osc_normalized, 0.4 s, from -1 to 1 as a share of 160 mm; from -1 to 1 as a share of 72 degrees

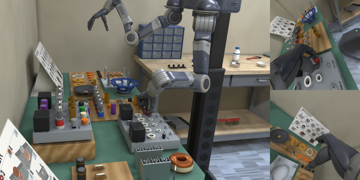R 541 -375 375, 0 0 -100, 100 0 0, 96, tips 15 -12 123, 21 106 124, 4 106 125, -13 107 122, -28 104 102. L 380 310 59, 0 0 -100, -24 97 0, 19, tips 16 -29 124, 24 -63 125, 6 -62 125, -9 -41 57, -22 -42 51. Base. Camera 774 1480 595, -25 -91 -33, -97 25 6

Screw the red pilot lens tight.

[-0.006, -0.003, 0.002, 0.000, 0.000, 0.000, -1.00, 0.000, 0.000, 0.000, 0.000, 0.000, 0.000, 0.000, 0.000, 0.000, 0.000, 0.000, 0.000, 0.000, 0.000, 0.000, -0.002, -0.005, 0.000, 0.003, -0.003, 0.661, 0.49, 0.000, 0.000, 0.000, 0.000, -0.017, 0.000, 0.000, -0.019, 0.000, -0.006, 0.006, 0.025, -0.004, 0.005, 0.016, 0.000, 0.000, 0.000]
